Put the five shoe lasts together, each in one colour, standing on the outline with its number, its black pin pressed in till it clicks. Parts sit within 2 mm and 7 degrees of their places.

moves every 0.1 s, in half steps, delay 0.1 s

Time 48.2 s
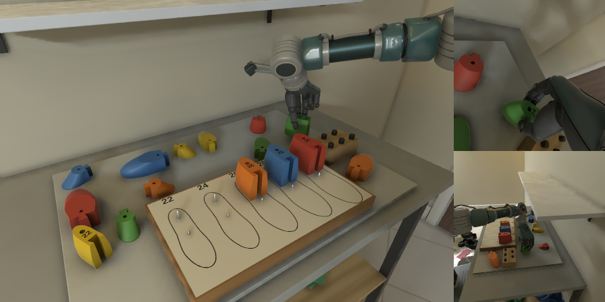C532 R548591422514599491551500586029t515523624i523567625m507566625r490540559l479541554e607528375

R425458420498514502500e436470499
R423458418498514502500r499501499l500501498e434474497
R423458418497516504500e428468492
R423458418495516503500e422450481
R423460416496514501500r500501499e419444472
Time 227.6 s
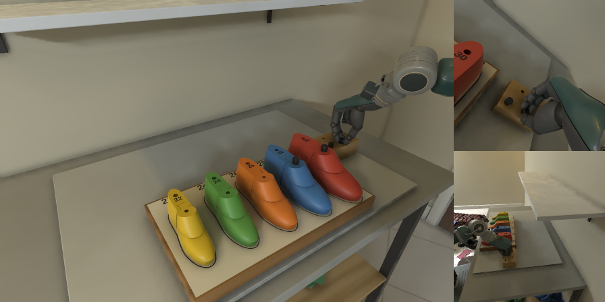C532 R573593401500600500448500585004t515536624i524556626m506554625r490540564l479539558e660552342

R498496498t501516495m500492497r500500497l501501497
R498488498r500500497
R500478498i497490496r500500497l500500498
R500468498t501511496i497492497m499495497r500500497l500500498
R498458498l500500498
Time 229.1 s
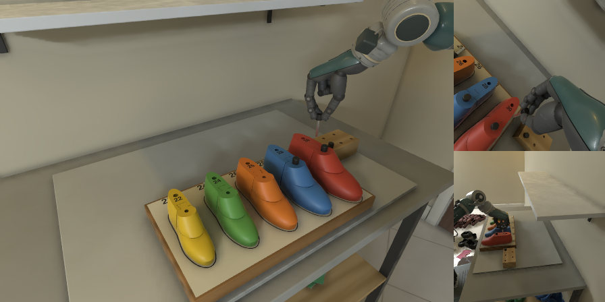C532 R548567382500600500425500566004t515536624i524556626m506554625r490543556l478542551e647542356

R406496424500468502500t502515495
R404502424500468502500t502516494i497489496m500494497
R404502424500468502500
R406500422500468502500
R411502418500468500500e411464528
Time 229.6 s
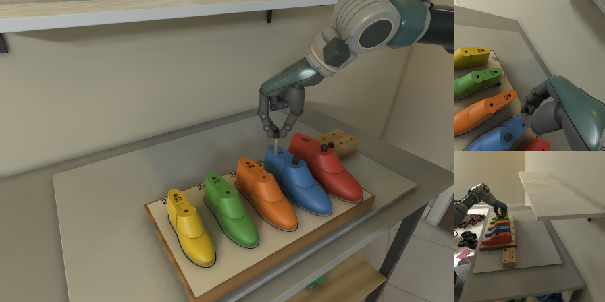C532 R522567362500600500409500541004t516536624i524557626m506553625r490543556l478542551e628530368

R417502419500470500500e410466521
R426500423500472502500e415474514
R443504433500478502500e432484508
R462510452500486502500
R480510473500492500500
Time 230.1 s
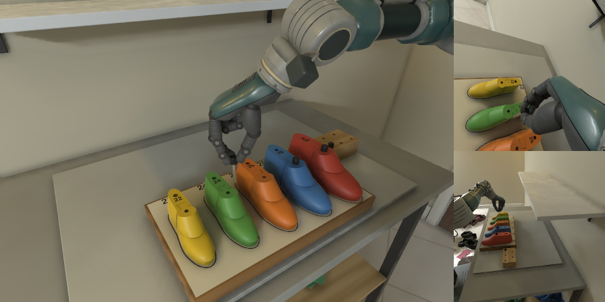C532 R502569343500600500402500517004t516537624i524557626m506553625r490543556l478542551e604521374

R492504489
hold
R500500498500500502500t500515495i498488495
hold
hold
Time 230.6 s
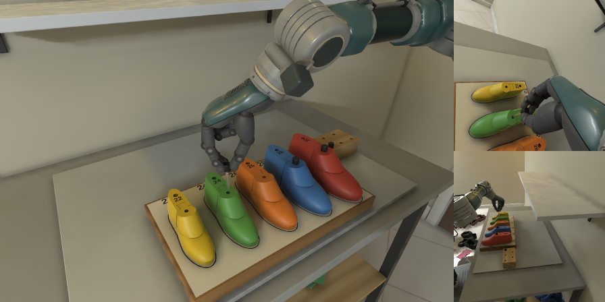C532 R501570341499600500401499515003t515536624i524556626m506553625r490543556l478542551e600521374

hold
R503500496503500505500
R505500497507498507500
R502504498507498505500
R500508498504500503500t502516495
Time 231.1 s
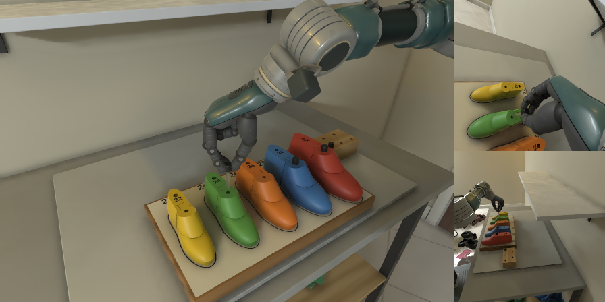C532 R501570341496600503401496514003t515536624i525555626m506553625r490543556l478542551e601522374

R499510496
R501510496
R501514496
R500514498
R498510498
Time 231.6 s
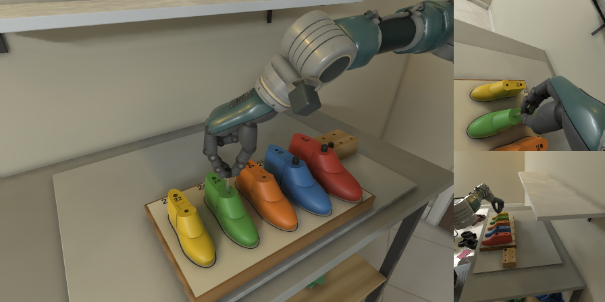C532 R501573341495600503401495514003t515536624i525555626m506554625r490543556l478542551e601523375

hold
R501500496
hold
Rt503517494m499495498
hold
R498502498t501508498i498494498m500497499
R498506498t500499500i500499500m501500500
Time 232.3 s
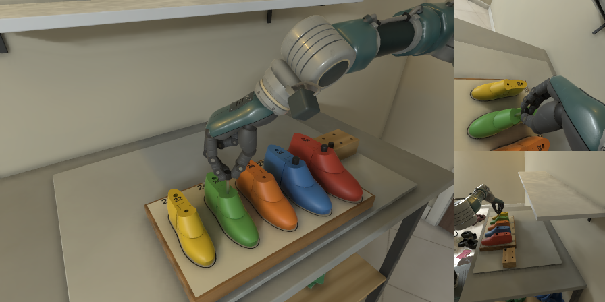C532 R501574341495600503401495514003t515536624i525555626m506554626r490543556l478542551e601524375

Rt500499500i500501500m501501500
R501496496t500499500i500501500m500502500
R501484496t500499500i500502500m500502500
R496474497t500498500i500502500m500503500
R490476499498500498500t500492499i500509499m500511499r500498504l500499503
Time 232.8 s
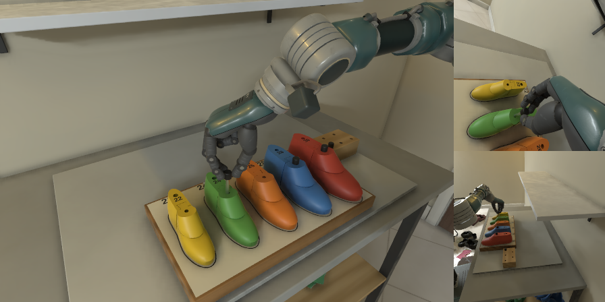C532 R501573341495600503401495514009t515533625i525558626m507556626r490543556l478542551e601524375

R480484499495500495500i499509499r500499503
R476494501495500493500t500496500i499506500r500498507l501498506e476486499
R478502501497500493500
R486508500r500500504l500500503
R494518497r500500502l500500502
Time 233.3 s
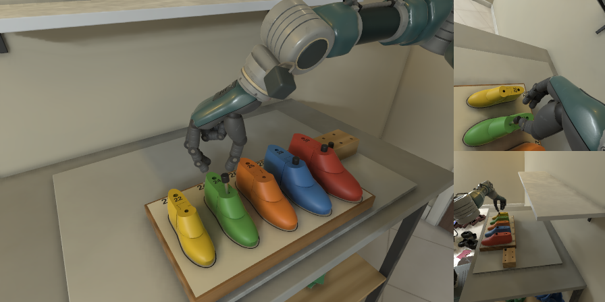C532 R496571342500600500401500514025t515527624i524567626m507567625r490540563l479539557e596521374

R498524498500500500500r500500502
R500526498
R500530498l500500501
R500534498t501500500
R500536498
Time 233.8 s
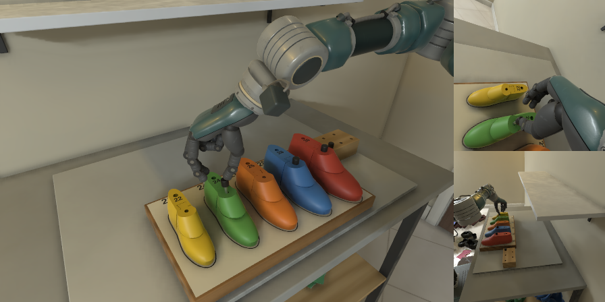C532 R495576342500600500401500514024t514528624i524567626m507567625r490541566l478539559e594523375

R500544498
R500554500
R498544500t502500501
R502542498
Rt503503501
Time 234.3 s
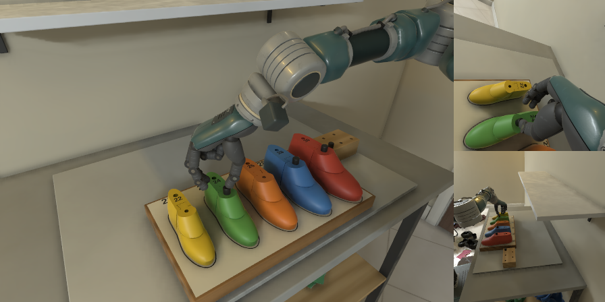C532 R496580342500600500401500514027t513525624i524567626m507567625r490541566l478539559e593526376

Rt504503501
R498540502t505503501
Rt505504502
hold
Rt506505501
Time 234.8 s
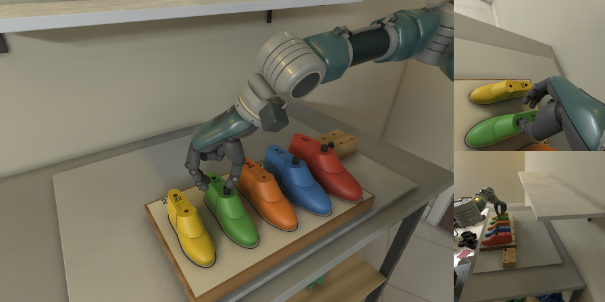C532 R496580341501600500401501514026t513525624i524567626m507567625r490541566l478539559e593526376

hold
Rt507505500
Rt507505500
Rt507506500
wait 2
Rt507506500
Rt508507500
Rt508504501i500503500m500503501
R498530500t508502501i500504500
R498516500m500503500
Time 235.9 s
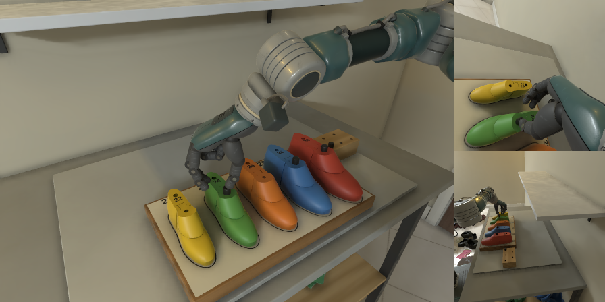C532 R496580342501600500401501514027t514526625i524568626m507568625r490541566l478539559e593525376

R498496500t508501500e510494497
R500476498
R513466506499504504500
R532470519499510504500t496498500
R557484541500520502500t494497500
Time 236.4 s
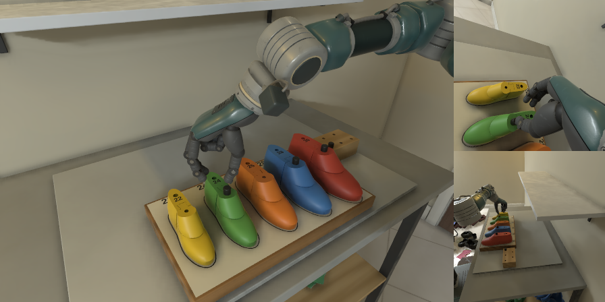C532 R497575343500600499401501516029t522527625i524570626m507570625r490541566l478539559e595523375

R576496560502528500500t494497499
R591504572502534500500e608528483
R598504577500536500500e611534474
R600504579500536500500e610538465
R600506579500536498500e603542460
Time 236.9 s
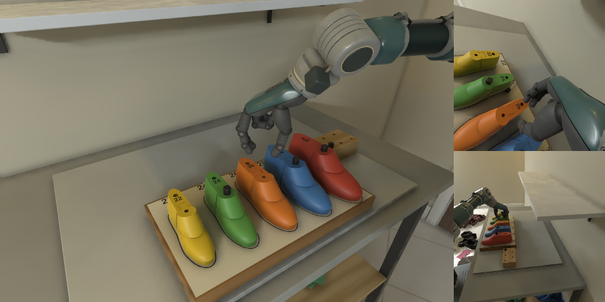C532 R520575361499600500410499544032t515523624i524570626m507570625r490541566l478539559e620529371

R600508579500536498500e593546455
R600508579502536498500e584546451
R600512577502536498500
R601518573500536500500
R597532569500534500500
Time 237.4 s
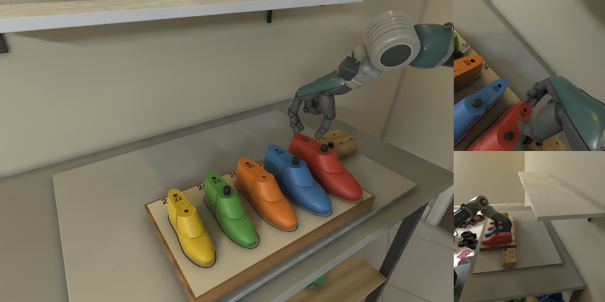C532 R547577383499600500430499571032t515523624i524570626m507570625r490541566l478539559e645541359

R588540561502532498500
R564542544502524498500
R539538526500516498500
R517524510
hold
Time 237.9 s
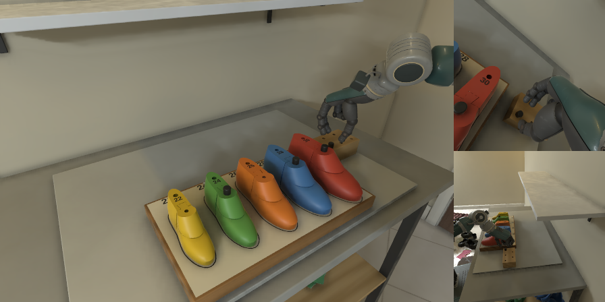C532 R565587396500600500447500585032t515523624i524570626m507570625r490541566l478539559e656549347

R500500498
hold
R498500498t500501500i500496499m500498500
R497508495t500504500i500494499m500495500
R497518495i500495500
R499522496t500503500i499496500m500495500
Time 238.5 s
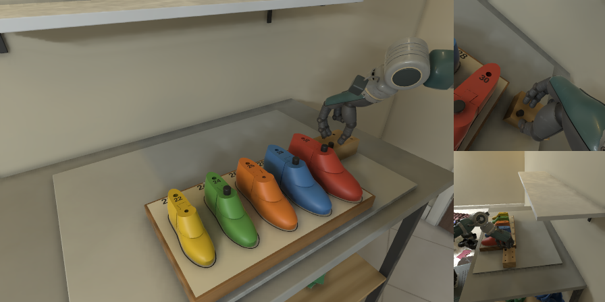C532 R565589396500600500447500585026t515526624i524566625m507567625r490541566l478539559e656549347

R501520496t500503500i499496500m500495500
R501514496i500495500m500495500
R498508498t500503500m500495500
Rt500503500i500496500m500495500
Rt499503500i500495500m500495500
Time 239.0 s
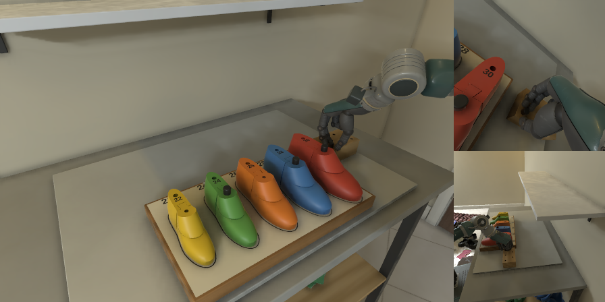C532 R565593396500600500447500585015t516530624i524560625m507559625r490541566l478539559e656549347

Rt499504500i500495500m500495500
Rt500504500i500495500m500495500
Rt500504500i500499500m500497500
R501500496t501504499i499497499m499498499
R501500496t501510497i498495498m499495497r500500498l501500498
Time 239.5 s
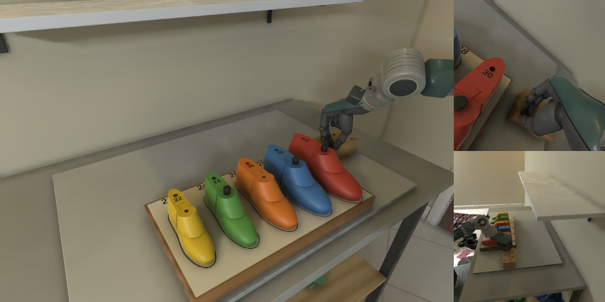C532 R565593396500600500447500585007t515533625i524556626m507555626r490541566l478539559e656549347

R501494496t501512496i498493497m499494496r500500497
R501486496l501500497
R500474498t501513496i499491497m500493497r500500497e498508498
R498464498r500500497l500500498
R499454496i498491497r500500497l500500498
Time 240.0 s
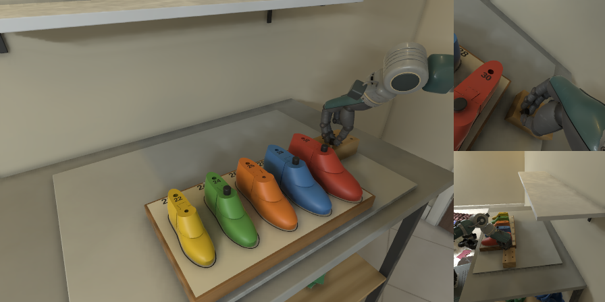C532 R565590396500600500447500585004t515535624i524555626m506553625r490541562l479539556e656549347

R499448496t501513496r500500497l500500498
R491440491500498500500l500501498
R479436481500494500500r500501497l500501498
R457438463500486500500l500501498
R435444446500480500500
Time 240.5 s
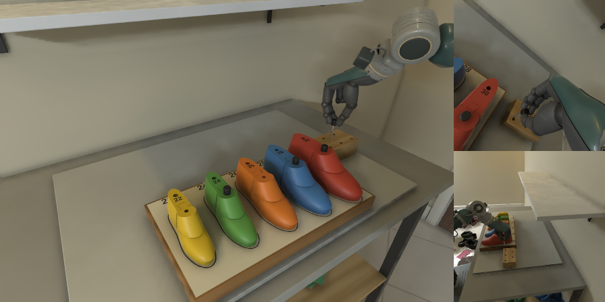C532 R562575393500600501445499583004t515535624i524555626m506553625r491541558l479541553e654547350

R418456436500476500500r499501499l500501499
R409466430500472500500
R408478426500472500500e442450540
R408488424500472500500e436450537
R408494426500472500500t501515495i498491496r500501499
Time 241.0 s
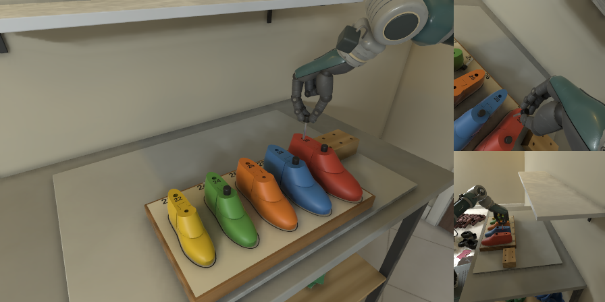C532 R539566376500600501427500568004t515535624i524555626m506553625r490542556l478542551e640536362

R406500426500472500500
R406500426500472502500
R408500424500472502500e411464526
R408498424500472502500e406462519
R408500424500472502500e401468514
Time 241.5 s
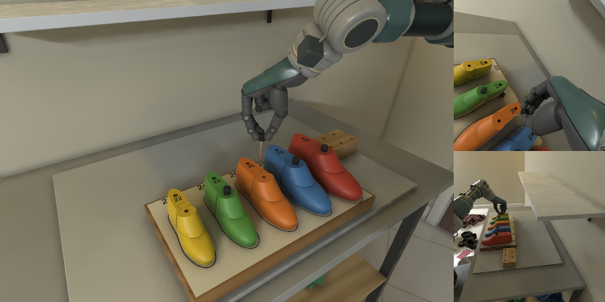C532 R514565356500600501411500546004t515535624i525554625m506553625r490543556l478542551e617524371

R408504424500472500500e397480511
R410506424500472500500e398484506
R418510426500474502500e405488498
R427512431500476502500e416492494
R447516446500482502500
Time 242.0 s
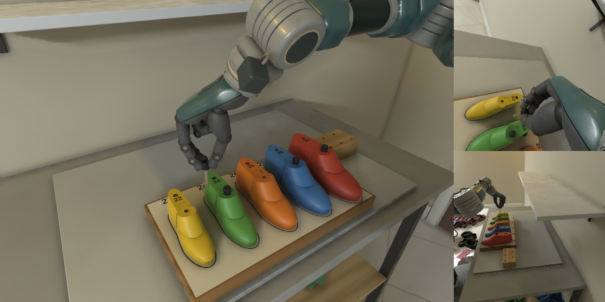C532 R490567337500600500402500522004t515535624i525554625m506553625r490543556l478542551e588517373

R467518465500490502500
R484510484502496502500
R495504493
hold
hold
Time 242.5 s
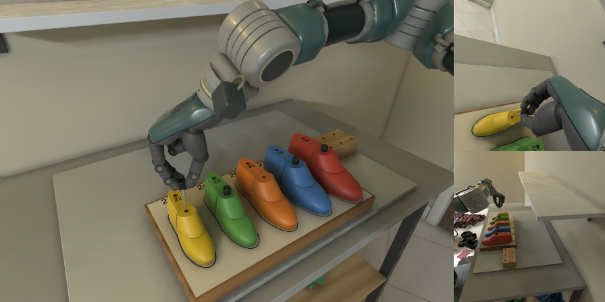C532 R483570331499600501401499515004t515535624i525554625m506553625r490543556l478542551e578518372

R503504496502498500500
R503510496504498503500
R502512498
R500510498502500500500
R500512498
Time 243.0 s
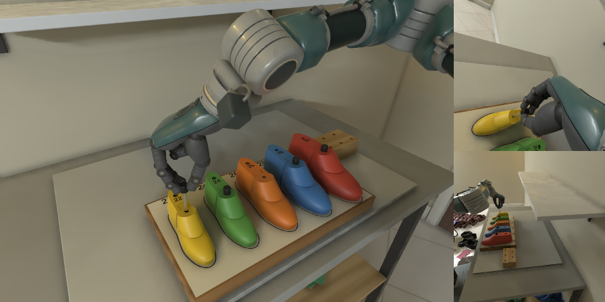C532 R484572331498600502401498514004t515535624i525554625m506553625r490543556l478542551e578519373

R501514496
R501510496
hold
hold
hold
R500504498t500508498i498495499m500497499
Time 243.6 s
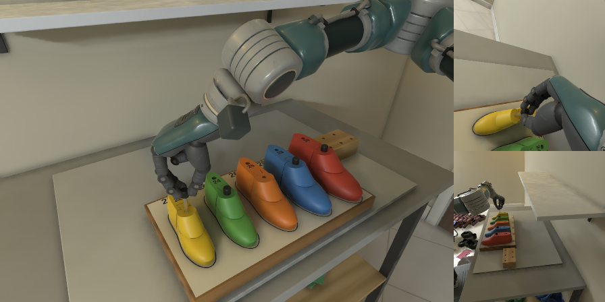C532 R484575331498600503401498514004t515535624i525554625m506553625r490543556l478542551e577520373

R498508498t500499500i500499500m500499500
R498502498i500501500m500501500
R498490498t500499500i500501500m500502500
R498478498t500499500i500502500m500503500
R496476497t500498500i500503500m500503500
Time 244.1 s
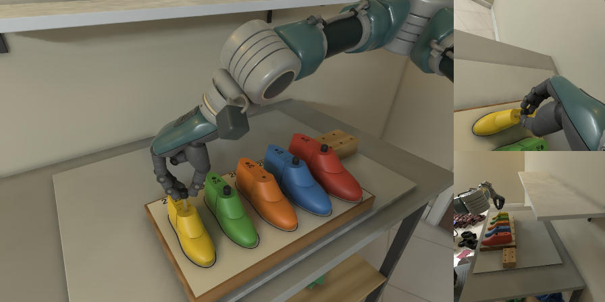C532 R483574331498600503401498514008t515533624i525556626m506555625r490543556l478542551e577520373

R486482498498500498500t500492500i500511499m500512500r500500503l500499501
R478490501496500497500t500494500i499509500r500499504l501497503
R478498501496500497500t500497500i499506500m500507500r500498507l501498505
R484504500t500501500l500499503
R490512499498500500500r500501503l500500502
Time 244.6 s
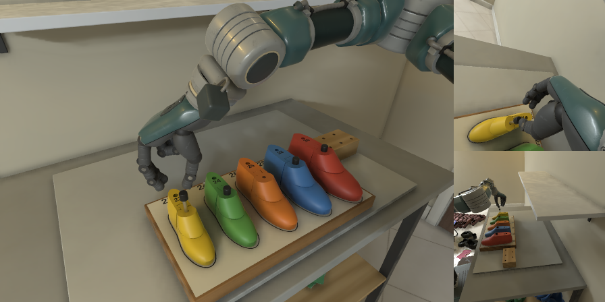C532 R479571331500600501401500514025t515526624i524566626m506566625r490541562l479539555e574519372

R496522499r500500502l500500502e496508501
R500526498r500500502
R503528496r500499502l501500502
R500534498
R500536500t500498501r500499501l500500502
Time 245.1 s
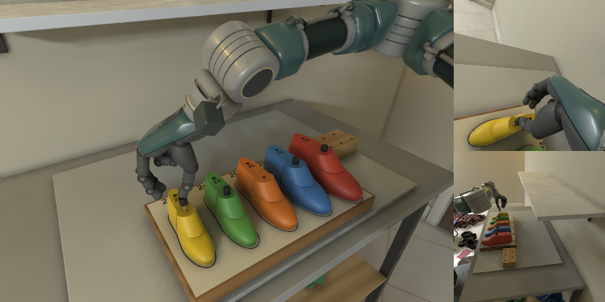C532 R478576331500600500401500514022t515529624i524566626m506566625r490541565l479539558e573521373

R500544500l500500501
R502554500t499495502
R500556500t499495501
R502544498
R504546501t499497501
